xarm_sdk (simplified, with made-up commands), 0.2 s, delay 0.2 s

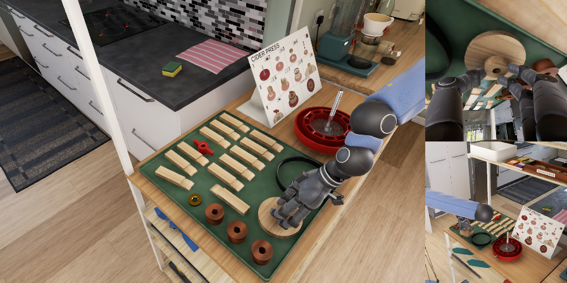R 555 -94 49, 30 37 -88, -60 79 12, 31, tips 0 -31 177, 15 31 177, -15 13 179. Base. Camera 295 295 736, 61 -38 -69, -53 -85 -1
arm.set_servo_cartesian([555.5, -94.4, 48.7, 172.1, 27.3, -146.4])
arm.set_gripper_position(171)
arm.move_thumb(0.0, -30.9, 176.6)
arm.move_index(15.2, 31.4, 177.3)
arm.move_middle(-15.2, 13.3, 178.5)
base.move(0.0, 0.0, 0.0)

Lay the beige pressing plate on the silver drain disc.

arm.set_servo_cartesian([567.3, -117.7, 95.2, 172.6, 26.8, -146.1])
arm.set_gripper_position(84)
arm.move_thumb(0.0, -5.2, 167.0)
arm.move_index(15.2, 16.5, 173.0)
arm.move_middle(-15.2, -8.1, 169.4)
